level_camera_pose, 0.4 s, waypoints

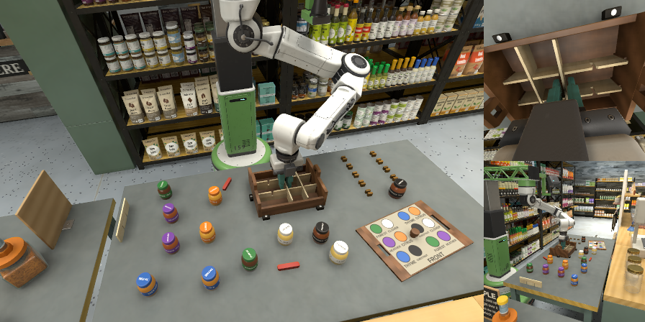R 104 647 610, 0 100 0, -99 0 -17, 16. Base. Camera 689, -4 66 75, 100 7 0
R526662403500600500401500483016 B500500500

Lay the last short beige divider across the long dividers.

R522651402500600500401500483022
